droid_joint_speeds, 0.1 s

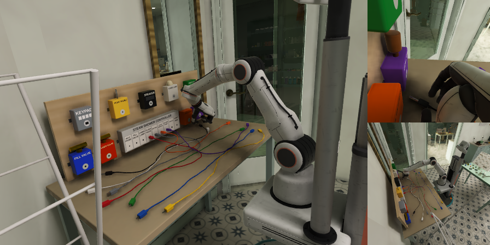R joints 13 29 84 -63 69 110, 717 -292 27, 41 -10 -91, -38 -92 -7, 16, tips 24 40 155, 25 93 157, 9 62 105, -14 57 93, -30 55 84. Torso joints 326. Base. Camera -161 821 485, 65 -70 -30, -75 -65 -10

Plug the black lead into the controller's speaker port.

[0.00, 0.00, 0.00, 0.00, 0.00, 0.00, 0.88, 0.000, 0.000, 0.000, 0.000, 0.000, 0.000, 0.000, 0.000, 0.000, 0.000, 0.000, 0.000, 0.000, 0.000, 0.000, 0.000, 0.000, 0.000, 0.00]
